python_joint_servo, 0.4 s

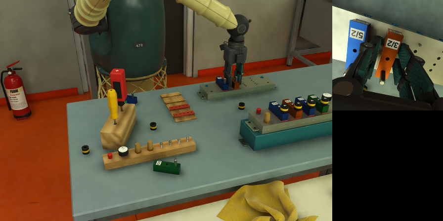R joints 126 -11 61 95 130 57 -95, 560 318 57, 0 0 -100, 2 100 0, 32. Torso joints 555. Base. Camera 1681 -320 677, -82 25 -52, 30 95 -2
arm.servo_j([2.207, -0.187, 1.058, 1.661, 2.263, 0.995, -1.657])
arm.gripper.move(0.032)
torso.move(0.555)
base.move(0.000, 0.000, 0.000)

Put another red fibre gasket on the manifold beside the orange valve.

arm.servo_j([2.222, -0.171, 1.079, 1.658, 2.275, 1.024, -1.656])
